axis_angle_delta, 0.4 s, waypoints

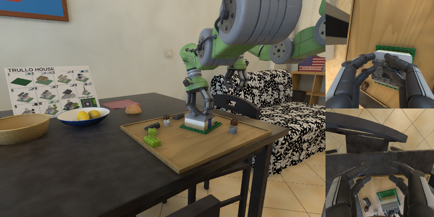R 476 -338 152, 0 0 -100, -100 2 0, 45, tips 18 -31 147, 18 30 147, -18 30 147, -18 -30 146. L 395 -11 86, -37 5 -93, 90 28 -34, 19, tips 19 17 146, 18 -18 147, -18 -17 147, -18 16 147. Base. Camera -137 540 303, 80 -54 -26, -56 -83 -1

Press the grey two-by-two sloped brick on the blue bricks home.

right position: 0.0 0.0 0.0; gripper: 4.5; thumb: 0.0 0.0 0.0; index: 0.0 0.0 0.0; middle: 0.0 0.0 0.0; ring: 0.0 0.0 0.0
left position: 0.0 0.0 0.7; rotation: 0.39 -0.92 0.02 0.5; gripper: 1.9; thumb: 0.0 0.0 0.0; index: 0.0 0.0 0.0; middle: 0.0 -0.1 -0.1; ring: 0.0 0.2 0.0
